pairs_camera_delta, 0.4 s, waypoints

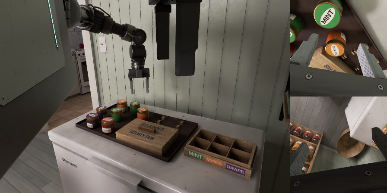R 37 -56 266, 4 94 34, -11 -34 93, 110. L -28 -28 1007, 6 99 14, 99 -7 9, 69. Camera 459, -4 -94 -34

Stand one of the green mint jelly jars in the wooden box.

R: position x=+0 y=+0 z=+0 | L: position x=-34 y=-6 z=+41 rotation rx=+0.0 ry=-2.9 rz=-1.0
